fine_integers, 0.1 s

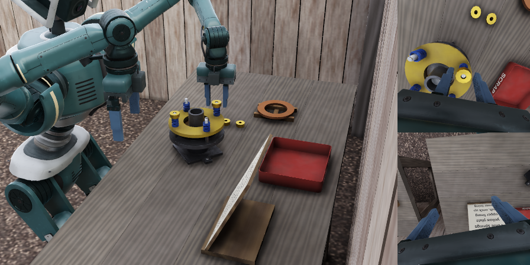R 376 -299 349, -1 -1 -100, -16 99 -1, 110. L 420 192 157, 0 0 -100, 99 12 0, 41. Base. Camera 862 -1166 898, -30 81 -51, 94 33 -3
37645,-29858,34922,2486,-31246,88,11000,42015,19217,15660,20814,23501,-26,4087,0,0,0

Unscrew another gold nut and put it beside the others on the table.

37647,-29854,34918,2484,-31246,87,11000,42012,19217,15619,23153,21207,-30,4088,-8,6,1
